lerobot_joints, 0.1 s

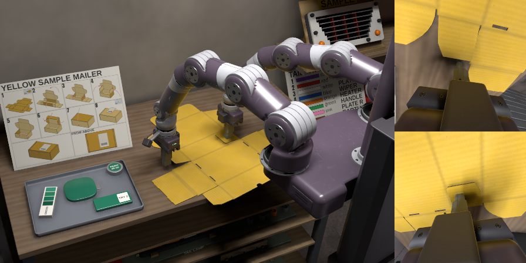R joints -20 81 10 50 0 40 -73, 546 -14 872, 0 0 -100, 100 5 0, 0. L joints 10 72 13 66 0 30 -97, 528 271 879, -1 0 -100, -100 -6 1, 0. Torso joints 868. Base. Camera -667 990 2050, 65 -46 -60, -56 -83 3
{"right_j1.pos": -19.8, "right_j2.pos": 80.5, "right_j3.pos": 9.8, "right_j4.pos": 49.8, "right_j5.pos": -0.3, "right_j6.pos": 39.8, "right_j7.pos": -72.7, "right_grip.pos": 0, "left_j1.pos": 9.9, "left_j2.pos": 71.7, "left_j3.pos": 12.9, "left_j4.pos": 65.8, "left_j5.pos": 0.2, "left_j6.pos": 30.1, "left_j7.pos": -96.8, "left_grip.pos": 0, "t1.pos": 867.5, "forward.pos": 0.0, "left.pos": 0.0, "turn_left.pos": 0.0}

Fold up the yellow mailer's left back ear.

{"right_j1.pos": -20.0, "right_j2.pos": 81.5, "right_j3.pos": 9.6, "right_j4.pos": 49.0, "right_j5.pos": -0.4, "right_j6.pos": 39.9, "right_j7.pos": -72.5, "right_grip.pos": 0, "left_j1.pos": 9.4, "left_j2.pos": 74.3, "left_j3.pos": 12.8, "left_j4.pos": 63.7, "left_j5.pos": 0.1, "left_j6.pos": 29.4, "left_j7.pos": -96.2, "left_grip.pos": 0, "t1.pos": 867.2, "forward.pos": 0.0, "left.pos": 0.2, "turn_left.pos": 0.0}
